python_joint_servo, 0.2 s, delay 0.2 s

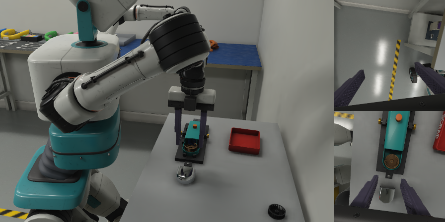R joints 127 26 -117 118 -63 69 5, 354 -87 901, 0 0 -100, 96 -27 0, 57. L joints -16 109 21 103 109 -90 19, 387 454 940, 0 0 -100, 0 -100 0, 128. Torso joints 267. Base. Camera 224 -868 1373, 7 90 -43, 100 -7 1
right.servo_j([2.224, 0.453, -2.034, 2.059, -1.091, 1.206, 0.080])
right.gripper.move(0.057)
left.servo_j([-0.272, 1.904, 0.367, 1.790, 1.899, -1.577, 0.327])
left.gripper.move(0.128)
torso.move(0.267)
base.move(0.000, 0.000, 0.000)

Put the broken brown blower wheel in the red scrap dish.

right.servo_j([2.194, 0.307, -2.011, 1.935, -1.058, 1.186, 0.096])
left.servo_j([-0.270, 1.904, 0.367, 1.790, 1.901, -1.578, 0.327])
